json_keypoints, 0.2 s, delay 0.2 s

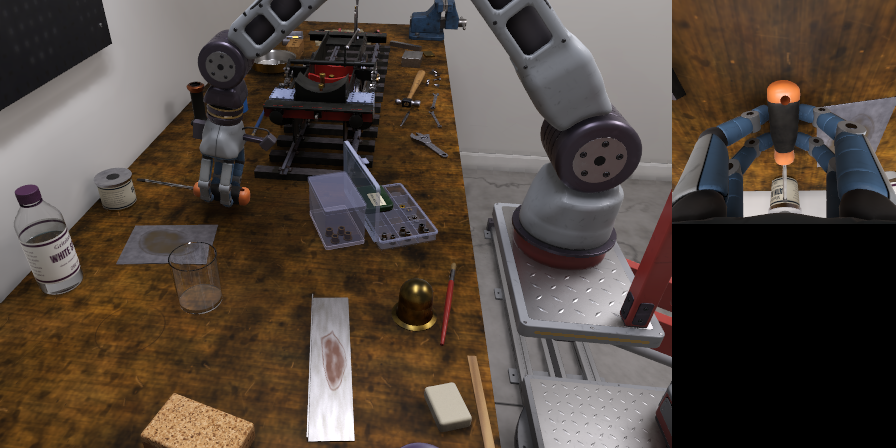R 909 14 42, 16 0 -99, -1 100 0, 25, tips 18 -21 146, 18 20 145, -18 18 145, -18 -19 146. Camera 596 816 550, 10 -82 -57, -99 -12 0
{"arm": {"points": [889.7, 13.5, 160.8, 909.2, -8.8, 42.4, 908.8, 36.1, 42.4], "thumb": [18.3, -20.8, 145.6], "index": [18.4, 20.0, 145.4], "middle": [-18.4, 17.7, 145.1], "ring": [-18.4, -18.8, 145.7]}}

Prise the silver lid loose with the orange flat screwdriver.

{"arm": {"points": [898.9, 13.2, 155.4, 918.8, -1.6, 37.1, 918.5, 28.3, 37.0], "thumb": [18.2, 17.9, 122.4], "index": [18.4, -31.1, 108.6], "middle": [-18.4, -31.3, 109.2], "ring": [-18.4, 31.9, 107.3]}}
